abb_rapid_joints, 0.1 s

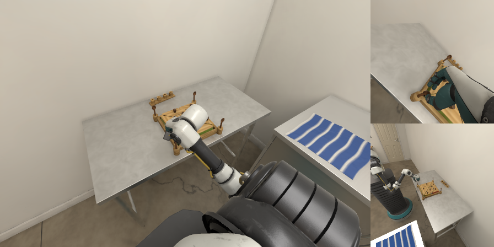R joints 1 23 130 18 -92 11, 411 -294 990, 0 -3 -100, 100 4 0, 19, tips 15 30 124, 24 63 125, 6 64 126, -10 41 62, -21 40 56. Torso joints 427. Base. Head -40 46. Camera 54 -56 1530, 53 -44 -72, -64 -77 0
MoveAbsJ [1.1,23.2,129.9,18.3,-91.5,11.4], vmax, fine, tool0;
g_MoveTo 18.7;
Set_thumb [14.9,30.1,124.2];
Set_index [23.8,63.5,125.3];
Set_middle [6.3,64.0,125.5];
Set_ring [-9.8,40.8,62.3];
Set_little [-21.4,39.7,55.5];
Set_torso [426.6];
Set_base [0.0,0.0,0.0];
Set_head [-40.0,46.0];

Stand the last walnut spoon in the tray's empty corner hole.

MoveAbsJ [4.6,27.0,131.8,22.5,-95.8,14.4], vmax, fine, tool0;
g_MoveTo 29.8;
Set_thumb [14.8,24.7,124.2];
Set_index [23.9,69.6,125.3];
Set_middle [6.3,68.9,125.6];
Set_ring [-9.9,40.6,63.6];
Set_little [-21.4,39.7,57.5];
Set_base [-0.1,0.0,0.0];
